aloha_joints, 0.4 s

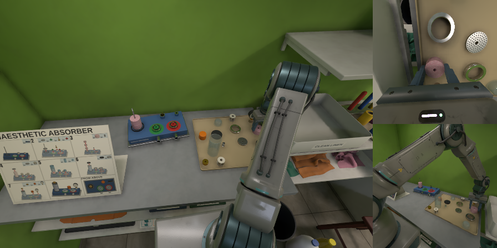R joints 33 50 -2 85 3 45 -39, 549 -332 35, 1 1 -100, -4 100 1, 47. Torso joints 592. Base. Camera 2 138 723, 67 -10 -73, -15 -99 0
[0.576, 0.871, -0.036, 1.480, 0.050, 0.789, -0.673, 0.42, 0.592, 0.000, 0.000, 0.000]

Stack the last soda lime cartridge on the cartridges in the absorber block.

[0.561, 0.834, -0.037, 1.498, 0.049, 0.809, -0.658, 0.33, 0.592, 0.000, 0.000, 0.000]
